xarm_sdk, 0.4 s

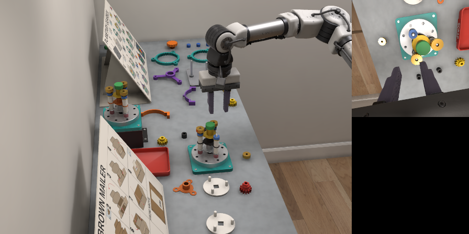R 645 -253 972, 0 1 -100, 100 6 0, 34. Base. Camera 900 930 1740, -9 -83 -55, -99 12 -3
arm.set_servo_cartesian([644.9, -253.3, 972.0, 180.0, -0.4, 93.5])
arm.set_gripper_position(260)
base.move(0.0, 0.0, 0.0)

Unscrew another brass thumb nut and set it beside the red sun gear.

arm.set_servo_cartesian([657.2, -257.8, 945.3, 180.1, -0.3, 84.1])
